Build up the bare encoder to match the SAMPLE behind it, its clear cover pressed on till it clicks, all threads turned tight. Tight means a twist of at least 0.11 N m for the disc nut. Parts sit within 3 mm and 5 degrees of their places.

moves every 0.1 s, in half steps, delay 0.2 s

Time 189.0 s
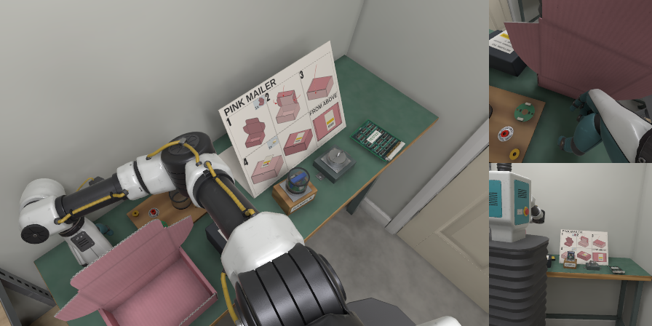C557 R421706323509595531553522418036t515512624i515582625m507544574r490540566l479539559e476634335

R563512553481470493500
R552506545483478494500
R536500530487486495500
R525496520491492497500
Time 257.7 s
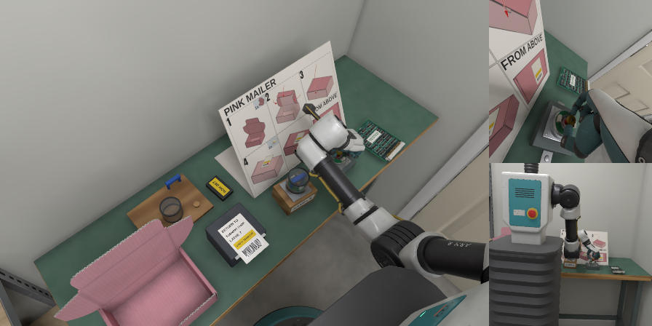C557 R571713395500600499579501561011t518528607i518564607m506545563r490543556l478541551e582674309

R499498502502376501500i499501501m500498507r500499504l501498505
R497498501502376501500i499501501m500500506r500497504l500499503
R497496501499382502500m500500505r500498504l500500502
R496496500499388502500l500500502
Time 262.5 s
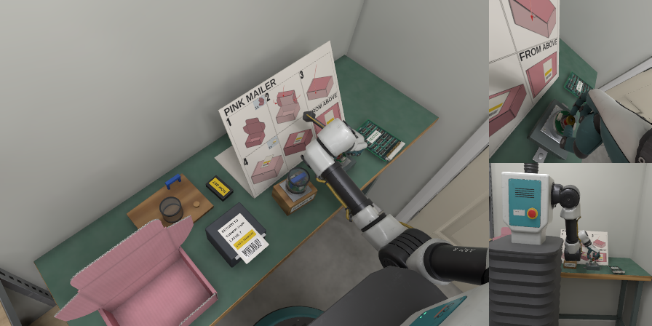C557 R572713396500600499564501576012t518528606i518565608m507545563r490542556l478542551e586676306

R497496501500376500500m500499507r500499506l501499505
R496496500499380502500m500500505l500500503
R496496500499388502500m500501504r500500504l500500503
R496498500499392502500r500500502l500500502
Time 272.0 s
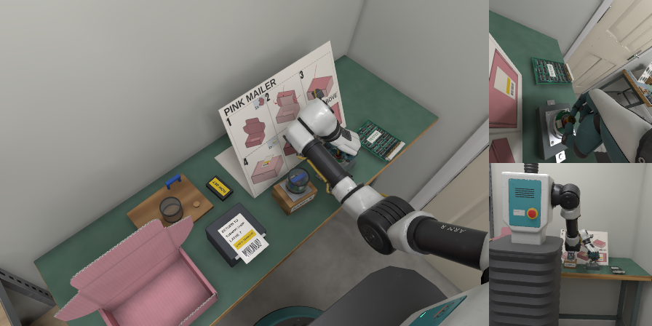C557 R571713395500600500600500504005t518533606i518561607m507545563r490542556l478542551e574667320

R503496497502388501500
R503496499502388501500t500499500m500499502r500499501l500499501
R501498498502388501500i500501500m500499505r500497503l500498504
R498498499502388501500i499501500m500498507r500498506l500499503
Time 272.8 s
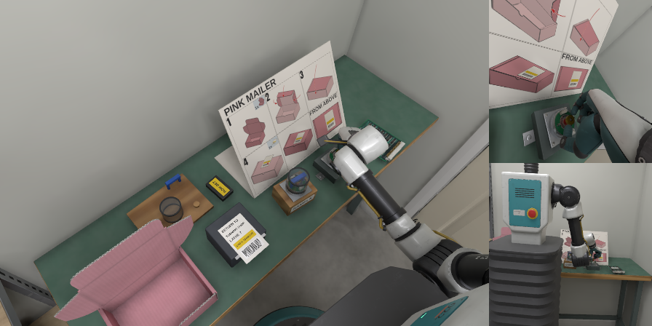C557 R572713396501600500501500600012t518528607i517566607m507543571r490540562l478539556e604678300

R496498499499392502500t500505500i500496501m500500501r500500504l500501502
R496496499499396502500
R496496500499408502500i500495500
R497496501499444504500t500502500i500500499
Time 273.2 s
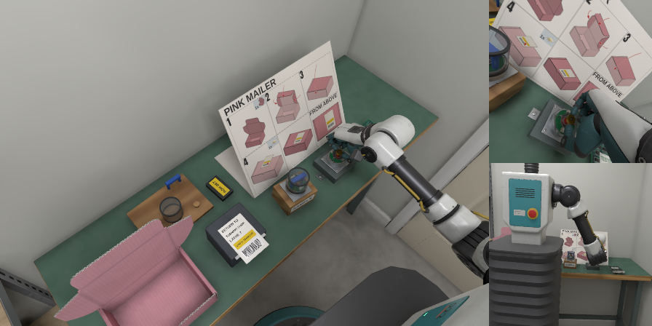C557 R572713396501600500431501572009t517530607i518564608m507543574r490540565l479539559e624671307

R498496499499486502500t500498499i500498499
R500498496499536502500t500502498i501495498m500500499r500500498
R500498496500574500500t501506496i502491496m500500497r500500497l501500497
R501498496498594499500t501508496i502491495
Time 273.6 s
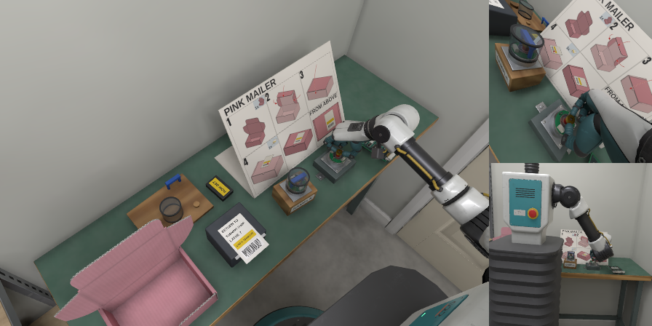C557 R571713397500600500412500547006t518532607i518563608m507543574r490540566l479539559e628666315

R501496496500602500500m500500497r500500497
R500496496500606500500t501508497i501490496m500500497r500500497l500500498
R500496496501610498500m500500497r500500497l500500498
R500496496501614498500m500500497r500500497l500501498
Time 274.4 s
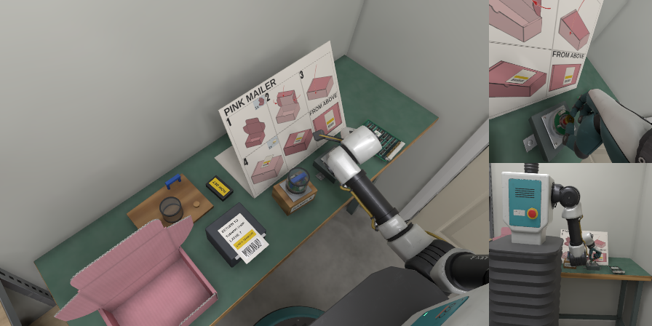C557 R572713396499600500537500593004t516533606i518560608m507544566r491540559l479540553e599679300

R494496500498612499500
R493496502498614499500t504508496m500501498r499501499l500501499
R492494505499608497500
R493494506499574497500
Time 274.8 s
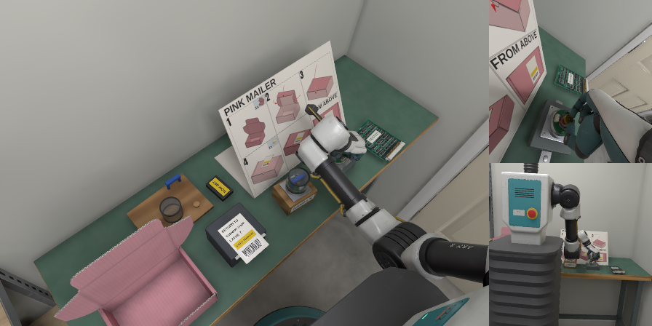C557 R572713394499600500592501540001t514534605i519557607m507544564r491541558l479541552e582675309

Rt507507497m500501500r500501499
R497494509500508500500
R499494508
hold
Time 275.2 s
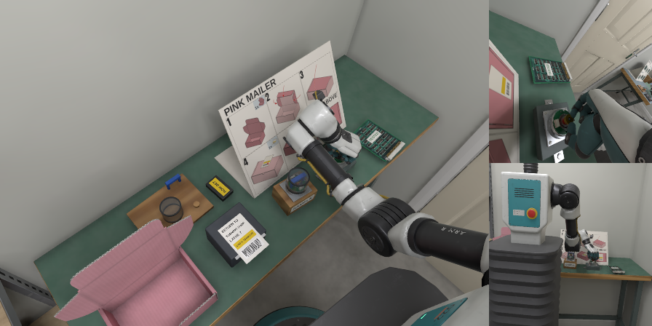C557 R571713394500600500600500499001t513535605i519557607m507545562r490541557l478542551e575667319

Rt504504498i501496498
Rt500501500i500499500
Rt500498500i500502500
Rt500496501i499503500
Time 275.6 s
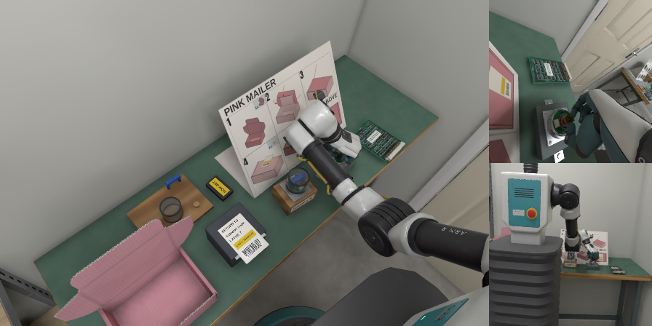C557 R571713394500600500600500498002t514535605i518558607m507545563r490542556l478542551e574667320

Rt502493500i499506499m500499502r500499502l500499501
Rt504493501i499506500m500498506r500499504l500498503
Rt505495500m500498507l501497504
Rt503500500m500499507r500499506l501499505
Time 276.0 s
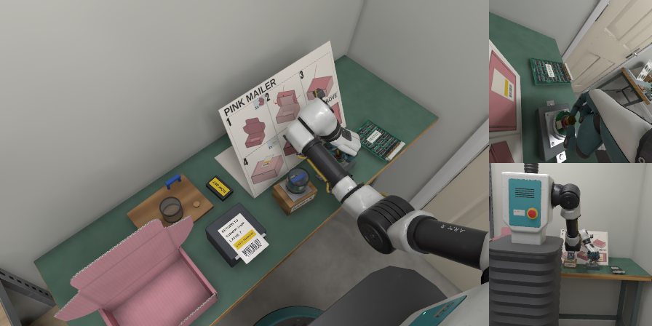C557 R571713395500600500600500498010t513529606i518563607m507545564r490541557l478541552e574667320

R499496497500482500500m499500505l500500503
R498498499500442500500m499501504r500500504l500500503
R501500498500408500500r500500502
R501498496500394500500i500499500r500500502l500500502
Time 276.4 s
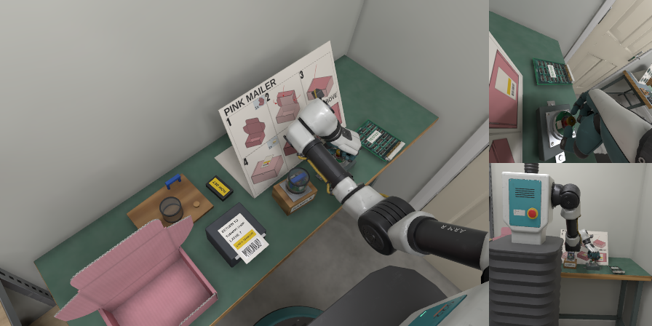C557 R571713396500600500600500507013t517527606i517567607m506543572r490540564l479540557e575667320

R501496498502392501500i500499500
R500496500502392501500
R500498500500394500500
R500498500500394500500
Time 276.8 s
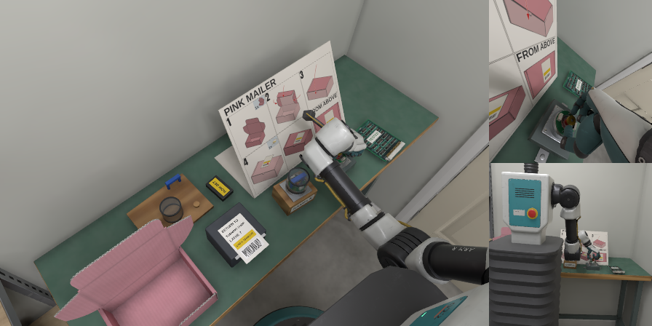C557 R572713396500600500569500573013t517528606i517566608m506544574r490540566l478539559e585676306

R500498500502392501500
R498496499502392501500
R498496499500410500500t500505500i500495500
R498496499499452502500
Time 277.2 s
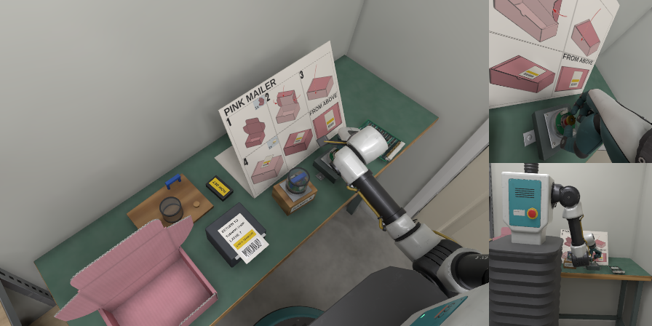C557 R572713396500600500500500600012t517528606i517566608m506544574r490540566l478540559e604678300

R498498499499484502500i500495500
Ri500495500
Rt500500499i500497499
Rt501507496i502491495m500500498r500501498l501500498
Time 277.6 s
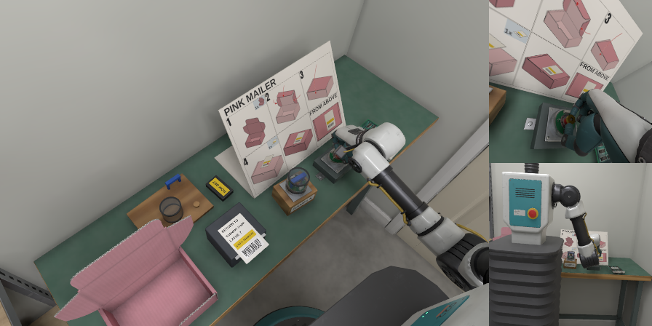C557 R572713396500600500469500595006t517532607i518562608m506544574r490540566l478540559e616676302

Rt502514492i503485490m500500497r500500497
Rt503516491i504483489m500500497r500500497l501500497
R497496497500522500500t502517491m500500497r500500497
R495496496500564500500t503517491i504484490m500500497r500500497l500500498
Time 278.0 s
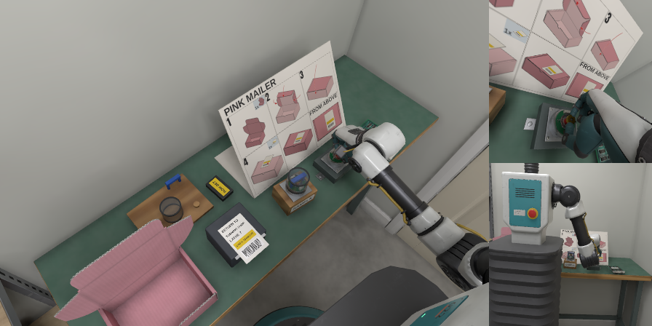C557 R572713396500600500469500595004t517533605i518560607m506544571r490540564l479540557e616676302

R493496495500584500500t503519490i504481490m500500497r500500497l500500498
R493496497500558500500m501500497r500500497l500501498
R496496499i504481489m501500497r500500497l500501498
hold
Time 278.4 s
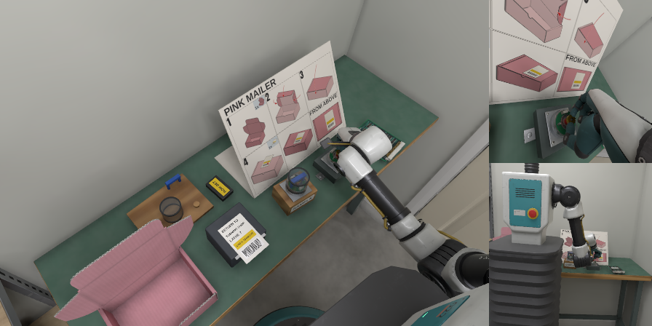C557 R572713396499600500509500600003t515534606i518560607m506544568r490540560l479540555e606678300

Rm500500497r500501498l500501498
R498498499501502498500
R496498499501524498500t507519488m500501498l500501498
R494498498500548500500r499501499
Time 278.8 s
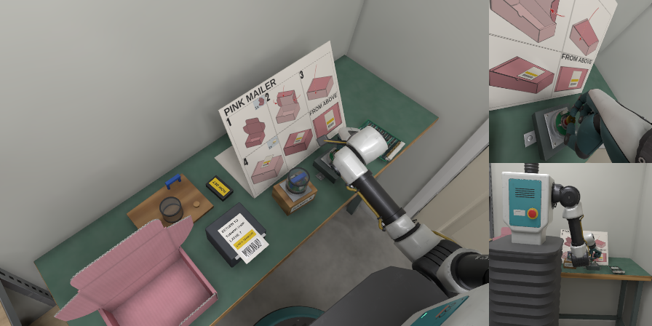C557 R572713396499600500512500599003t514534606i519559607m507544565r491540558l479541553e603679300

R494498500500542500500
R494498500500522500500
Rr500502499
hold
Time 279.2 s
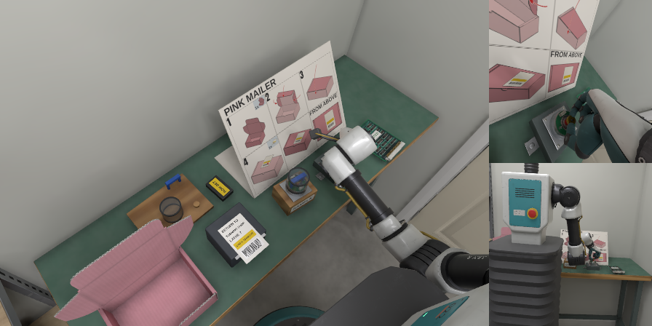C557 R572713396500600501535499594003t514534606i519559607m507545563r490542556l478542551e597679300

hold
R496498500498528499500
R496498500498550499500
R496498500500542500500
hold
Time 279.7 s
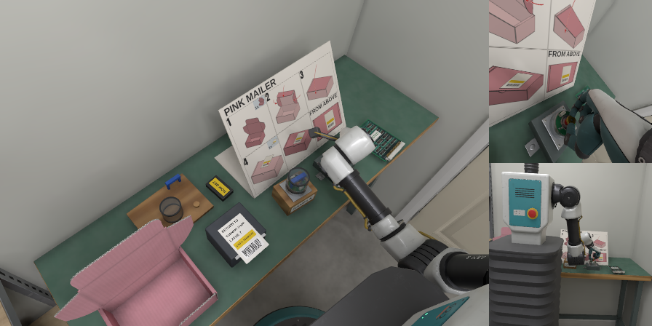C557 R572713396500600500542500591003t514534606i519559607m507545563r490543556l478542551e594679301

Rt509520488
hold
hold
R496498500498528499500
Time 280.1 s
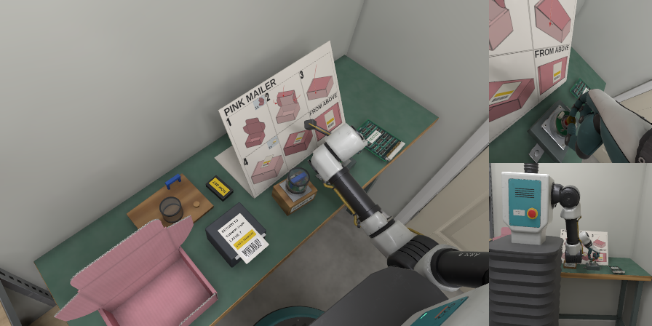C557 R571713396500600501557499582003t513534606i519559607m507545563r490543556l478542551e590678302

R497498501498552499500
R495496502500542500500
R492496504500518500500
Rt510520488i503483490
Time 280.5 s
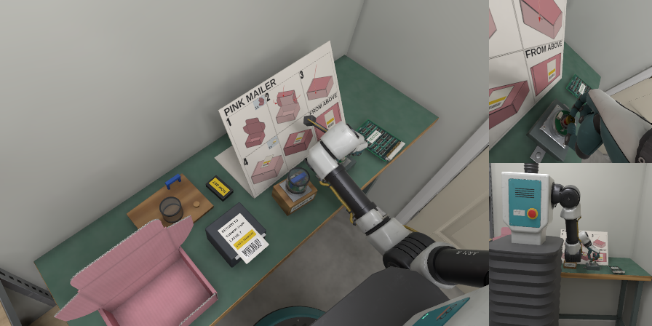C557 R572713395500600500570500571002t513534606i519558607m507545563r490543556l478542551e586677305

hold
hold
R490496509500528500500
R489496513500550500500
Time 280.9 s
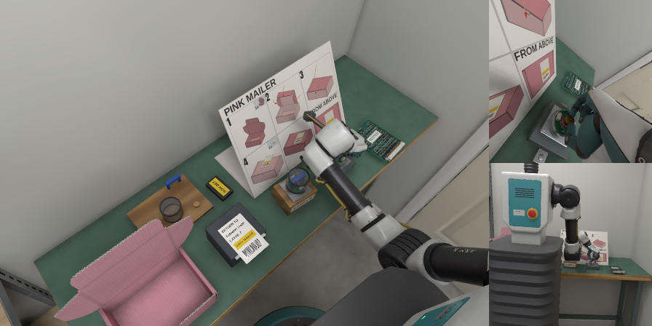C557 R572713395500600500576500565002t513534606i519558607m507545563r490543556l478542551e585676306

R489496513500542500500
Rt513520487i503483489
hold
hold
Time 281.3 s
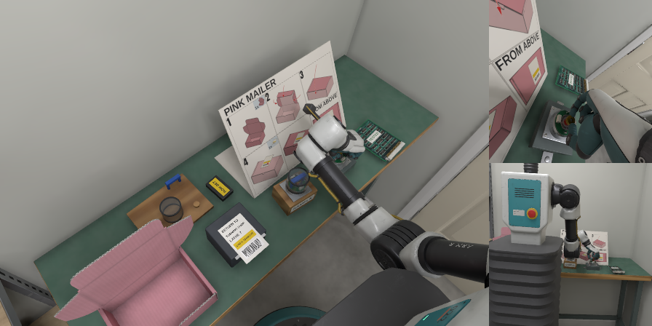C557 R572713395500600500588500547002t511535605i519558607m507545563r490543556l478542551e580674310

R493496512500528500500t508518489i504482488
R493496514500550500500
R493496514500542500500
hold
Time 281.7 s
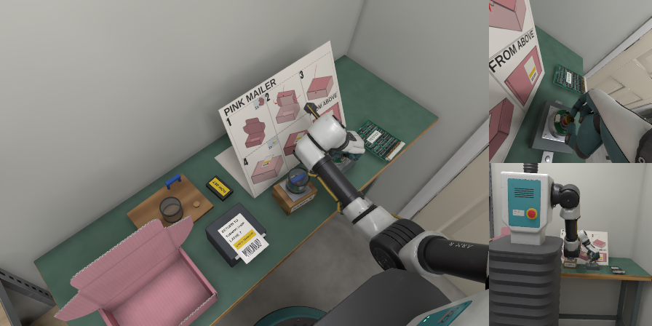C557 R572713395500600500592500540001t513535605i519558607m507545563r490543556l478542551e579673312

hold
hold
R493494514500528500500
R494494517500550500500
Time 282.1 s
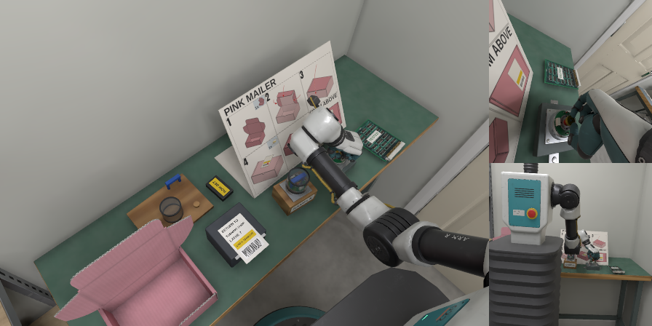C557 R572713395500600500598500522000t509537604i519557606m507545563r490543556l478542551e577670315

R494494517500542500500
hold
hold
R494492517502500501500
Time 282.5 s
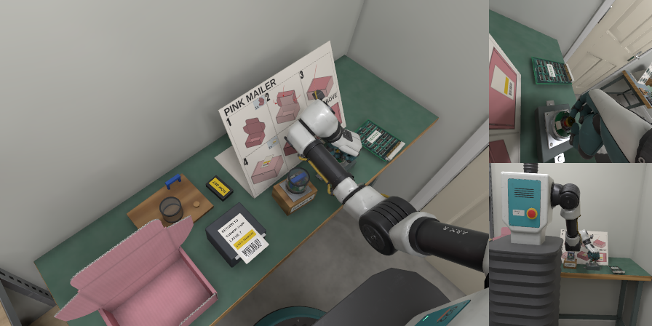C557 R572713395500600499600500501000t507538604i519556606m507545563r490543556l478542551e574667321

hold
Rt511513493i503487492m500500501r500499501l500500501
Rt510505498i501496497m500499505r500498503l500500503
Rt507494502i499507501m499498508r500497508l501498506
Rt509490504i498511502m499500506r500499505l501498507
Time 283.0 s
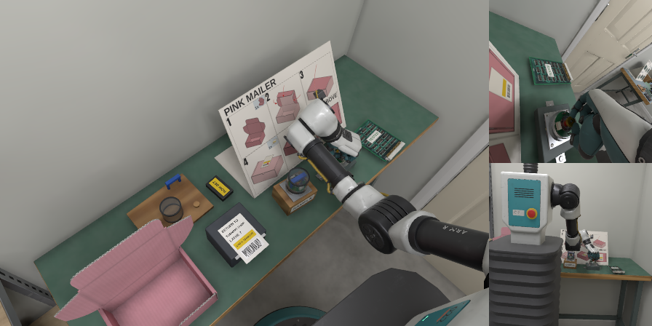C557 R572713395500600500600500498000t506538604i519556606m507545563r490543556l478542551e574666321

Rt509490503i498510502m500500506r500500503
Rt509492502i499506501m500500502r500500502l500499503
Rt504498499i500501500m500500503
Rt501501498m500500502r500500502
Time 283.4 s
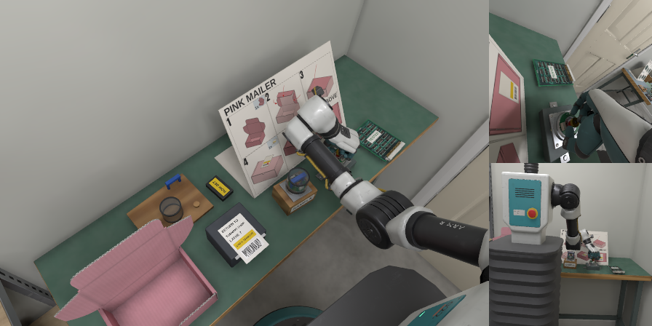C557 R571713398500600500600500498013t515527608i517567608m506543572r490541563l479540558e574665322

R498492493r500500502
R499490497500498500500
R498480499500490500500
R500466500500480500500
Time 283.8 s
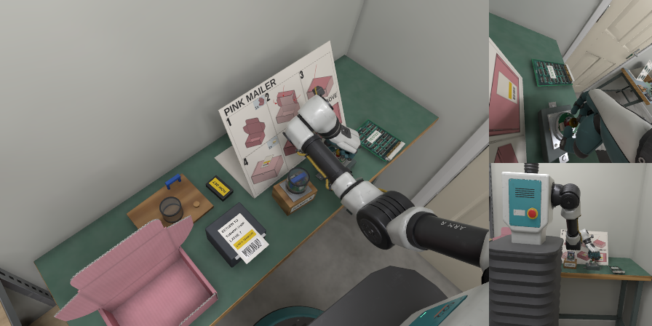C557 R571712397500600500600500498014t517527606i517567608m506543574r490540565l478539559e574665322

R501460496500474500500
R501466496500474500500
R500476496500480500500
hold
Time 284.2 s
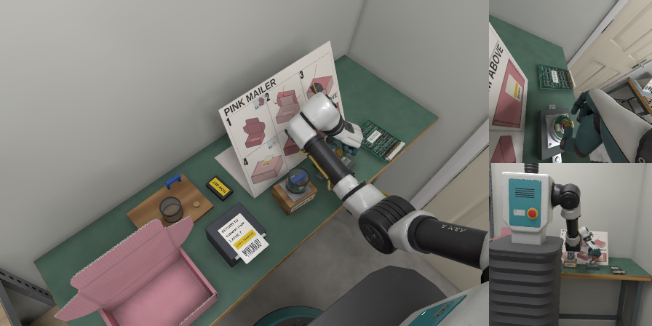C557 R571707398500600500599500512014t517527606i517567608m506543574r490540566l478539559e575667320

hold
hold
hold
hold
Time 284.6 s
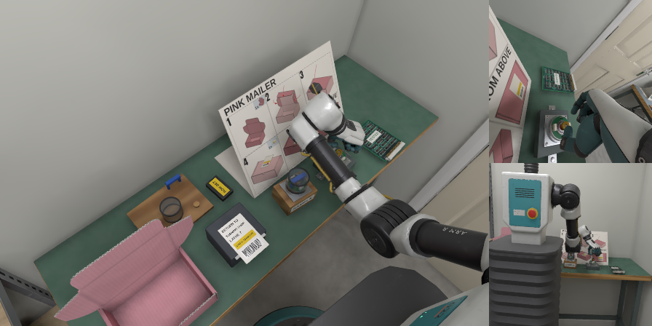C557 R571705397500600500598500518014t517527606i517567608m506543574r490540566l478539559e576668319

Rt500498504i499504506
Rt501488514i498515515
Rt500474518i498529516
Rt500468512i499531508
Rt499475503
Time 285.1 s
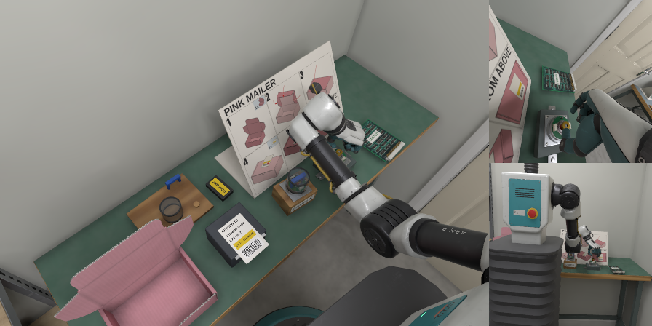C557 R571705397500600500598500518026t518520616i515578620m506543574r490540566l478539559e576668319

Rt498487499i501508498
Rt498494498
Rt498497499
Ri500501500
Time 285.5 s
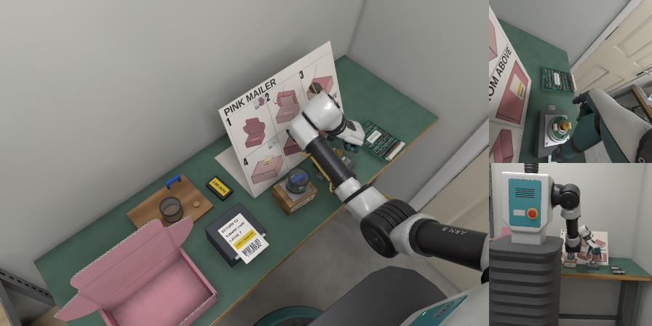C557 R571705397500600500598500518068t517491624i515604624m506543574r490540566l478539559e576668319

hold
hold
hold
R497490501500494500500t500511502i499495502
